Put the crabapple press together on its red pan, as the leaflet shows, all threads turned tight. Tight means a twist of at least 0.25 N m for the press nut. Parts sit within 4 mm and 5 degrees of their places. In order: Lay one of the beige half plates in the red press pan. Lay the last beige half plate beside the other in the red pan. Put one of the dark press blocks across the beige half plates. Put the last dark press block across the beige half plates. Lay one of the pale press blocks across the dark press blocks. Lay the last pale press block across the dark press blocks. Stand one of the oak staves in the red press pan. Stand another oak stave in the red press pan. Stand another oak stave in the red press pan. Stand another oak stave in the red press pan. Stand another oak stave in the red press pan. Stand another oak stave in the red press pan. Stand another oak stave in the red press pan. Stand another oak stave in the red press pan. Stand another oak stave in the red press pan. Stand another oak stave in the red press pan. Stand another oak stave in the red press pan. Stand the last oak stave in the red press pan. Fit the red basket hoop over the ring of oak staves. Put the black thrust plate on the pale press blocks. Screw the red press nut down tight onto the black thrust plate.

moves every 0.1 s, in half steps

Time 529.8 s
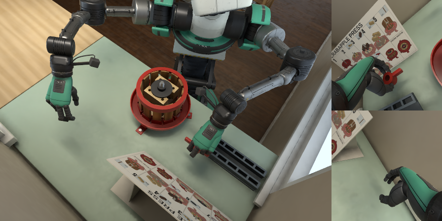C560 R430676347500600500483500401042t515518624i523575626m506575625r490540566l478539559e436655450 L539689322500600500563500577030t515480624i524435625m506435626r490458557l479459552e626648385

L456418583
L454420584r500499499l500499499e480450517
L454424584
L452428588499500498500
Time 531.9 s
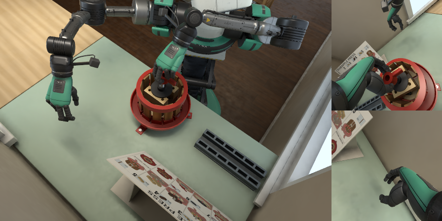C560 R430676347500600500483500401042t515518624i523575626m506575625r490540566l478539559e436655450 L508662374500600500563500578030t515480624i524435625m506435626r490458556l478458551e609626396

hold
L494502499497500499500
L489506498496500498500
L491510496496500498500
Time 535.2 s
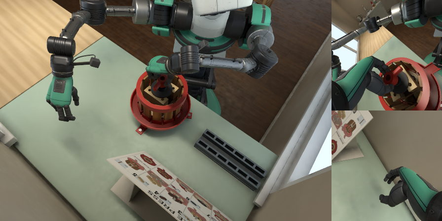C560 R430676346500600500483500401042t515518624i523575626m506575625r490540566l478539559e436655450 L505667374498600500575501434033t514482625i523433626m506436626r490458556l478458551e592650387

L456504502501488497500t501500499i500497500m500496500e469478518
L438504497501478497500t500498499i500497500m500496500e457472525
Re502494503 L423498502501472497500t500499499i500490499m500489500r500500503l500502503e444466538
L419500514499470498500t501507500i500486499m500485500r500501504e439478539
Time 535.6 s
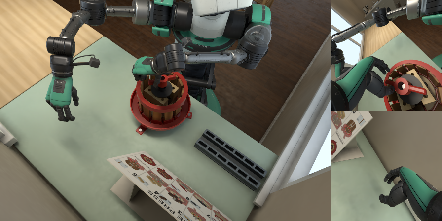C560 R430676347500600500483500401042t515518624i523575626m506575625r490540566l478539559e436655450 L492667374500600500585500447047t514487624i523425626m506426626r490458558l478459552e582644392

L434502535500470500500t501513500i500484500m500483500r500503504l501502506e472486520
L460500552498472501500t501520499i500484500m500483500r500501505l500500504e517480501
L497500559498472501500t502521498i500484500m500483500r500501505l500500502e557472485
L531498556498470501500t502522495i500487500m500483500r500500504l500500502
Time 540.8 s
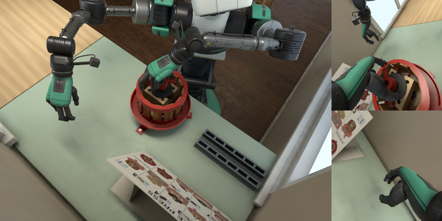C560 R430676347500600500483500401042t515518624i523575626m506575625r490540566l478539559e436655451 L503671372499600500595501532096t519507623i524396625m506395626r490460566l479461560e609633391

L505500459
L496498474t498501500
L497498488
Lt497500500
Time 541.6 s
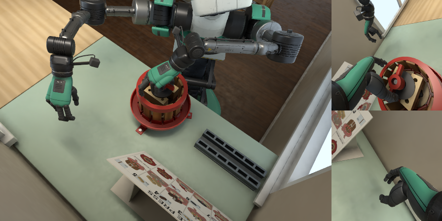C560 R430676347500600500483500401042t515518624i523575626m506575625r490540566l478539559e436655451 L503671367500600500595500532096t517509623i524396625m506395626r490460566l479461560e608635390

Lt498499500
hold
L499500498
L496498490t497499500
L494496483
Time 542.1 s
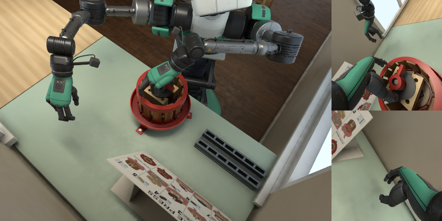C560 R430676347500600500483500401042t515518624i523575626m506575625r490540566l478539559e436655451 L503671366500600500595500532096t517509623i524396625m506395626r490460566l479461560e608635390

L493496481
L488498481t498499500
L486498483
L485500484
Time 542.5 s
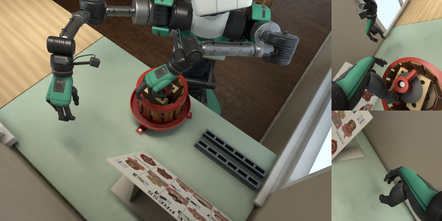C560 R430676347500600500483500401042t515518624i523575626m506575625r490540566l478539559e436655451 L501670362500600500595500532096t518510622i524396625m506395626r490460566l479461560e604637389

L481500486t496497500
L480498487t495496500
Lt494495501
Lt493494501
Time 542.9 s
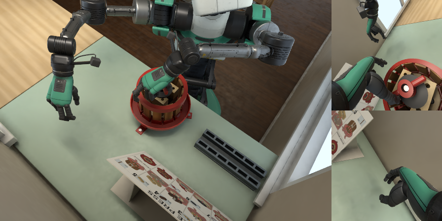C560 R430675347500600500483500401042t515518624i523575626m506575625r490540566l478539559e436655450 L499671361500600500595500533096t519515621i524396625m506395626r490460566l479461560e601638390

Lt492492501
L494498494
Lt491491502
hold
Lt490491502
Lt491489502
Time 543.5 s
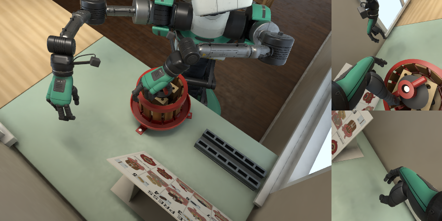C560 R430675347500600500483500401042t515518624i523575626m506575625r490540566l478539559e436655451 L498670360499600500594501533096t517517621i524396625m506395626r490460566l479461560e601637390

Lt491488502
L498498497
L512484507t491489502
L522464517e524476508
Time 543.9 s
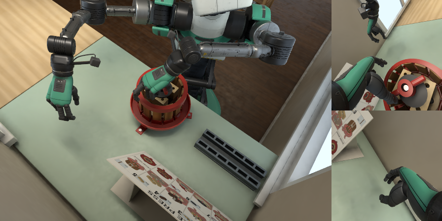C560 R430676347500600500483500401042t515518624i523575626m506575625r490540566l478539559e436655451 L500669361499600500594501533096t511511622i524396625m506395626r490460566l479461560e603637390

L524428515t496494501e514466517
L529402515499502498500t502501500e504464521
L554410518t506506500e531472516
L582430521t507505501e567476512
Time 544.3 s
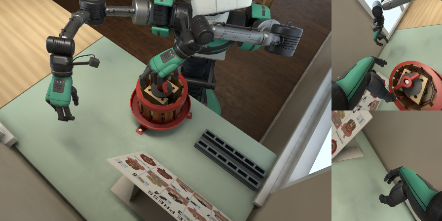C560 R430676347501600500483500401042t515518624i523575626m506575625r490540566l478539559e436655451 L507652364500600499595501532096t510509623i524396625m506395626r490460566l479461560e607630393

L602446523e587484511
L606454525e590490514
L602460525e583496516
L588466522e570500517
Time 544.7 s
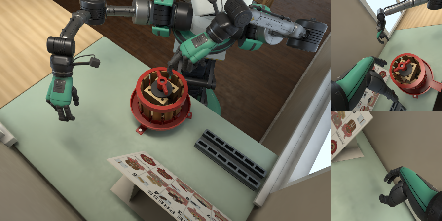C560 R430676347500600500483500401042t515518624i523575626m506575625r490540566l478539559e436655451 L529641369499600499595501532096t515511623i524396625m506395626r490460566l479461560e626627396

L562476515
L537486510
L519492504
L508496502
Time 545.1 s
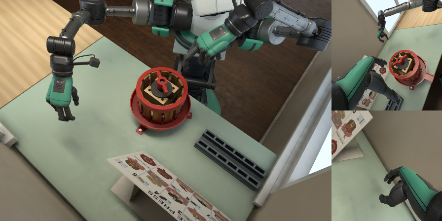C560 R430676347500600500483500401042t515518624i523575626m506575625r490540566l478539559e436655451 L538638372499600500595501532096t515511623i524396625m506395626r490460566l479461560e634628398

hold
hold
hold
hold
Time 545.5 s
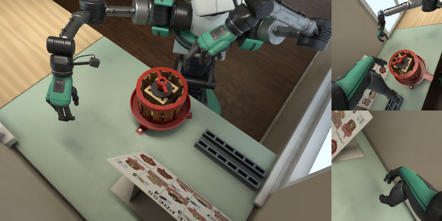C560 R430676347500600500483500401042t515518624i523575626m506575625r490540566l478539559e436655451 L539637372500600500595500532096t515511623i524396625m506395626r490460566l479461560e634628398

hold
hold
hold
hold
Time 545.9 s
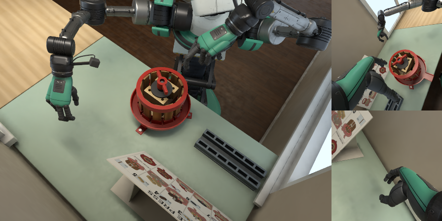C560 R430676347500600500483500401042t515518624i523575626m506575625r490540566l478539559e436655451 L539637372500600500595500532096t515511623i524396625m506395626r490460566l479461560e634628398

done
